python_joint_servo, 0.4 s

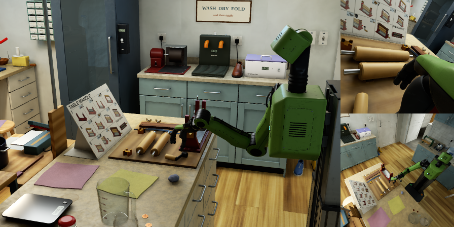R joints 12 29 113 -87 54, 537 -359 72, 24 0 -97, 66 -73 16, 58, tips 15 10 124, 24 84 125, 6 83 125, -10 40 66. Torso joints 715. Base. Camera 222 1441 889, 18 -92 -34, -98 -19 -1
arm.servo_j([0.206, 0.508, 1.976, -1.525, 0.950])
arm.gripper.move(0.058)
arm.move_thumb(0.015, 0.010, 0.124)
arm.move_index(0.024, 0.084, 0.125)
arm.move_middle(0.006, 0.083, 0.125)
arm.move_ring(-0.010, 0.040, 0.066)
torso.move(0.715)
base.move(0.000, 0.000, 0.000)

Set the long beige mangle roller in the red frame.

arm.servo_j([0.342, 0.496, 1.775, -1.406, 0.593])
arm.gripper.move(0.059)
arm.move_thumb(0.015, 0.010, 0.125)
arm.move_index(0.024, 0.083, 0.125)
arm.move_middle(0.006, 0.084, 0.125)
